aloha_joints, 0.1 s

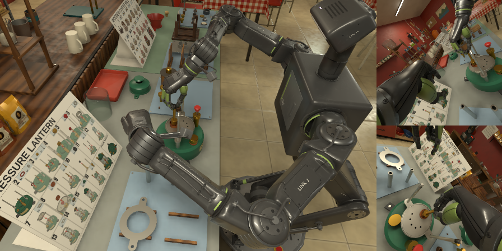R joints 107 25 -93 105 73 -69 59, 493 2 204, 3 -2 -100, 90 43 2, 6, tips 15 34 124, 24 56 125, 6 55 125, -10 43 56, -22 41 51. L joints 84 52 -66 80 123 -63 -44, 563 191 244, 14 -36 -92, -36 85 -39, 24, tips 15 -20 124, 15 -74 125, 7 -44 74, -10 -40 66, -21 -39 60. Torso joints 338. Base. Camera 408 705 808, 3 -71 -71, -99 -9 5
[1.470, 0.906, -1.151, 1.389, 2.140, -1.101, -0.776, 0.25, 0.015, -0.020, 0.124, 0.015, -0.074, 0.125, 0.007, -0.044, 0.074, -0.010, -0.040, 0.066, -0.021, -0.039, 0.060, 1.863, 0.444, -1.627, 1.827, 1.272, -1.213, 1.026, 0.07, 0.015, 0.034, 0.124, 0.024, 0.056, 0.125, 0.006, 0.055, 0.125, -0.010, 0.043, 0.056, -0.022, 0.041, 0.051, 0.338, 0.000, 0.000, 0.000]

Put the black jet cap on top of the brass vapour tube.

[1.470, 0.905, -1.151, 1.388, 2.140, -1.102, -0.776, 0.24, 0.015, -0.020, 0.124, 0.015, -0.074, 0.125, 0.007, -0.044, 0.074, -0.010, -0.040, 0.066, -0.021, -0.039, 0.059, 1.863, 0.443, -1.626, 1.825, 1.275, -1.215, 1.024, 0.00, 0.017, 0.050, 0.119, 0.022, 0.047, 0.121, 0.006, 0.048, 0.122, -0.010, 0.043, 0.057, -0.021, 0.041, 0.051, 0.338, 0.000, 0.000, 0.000]
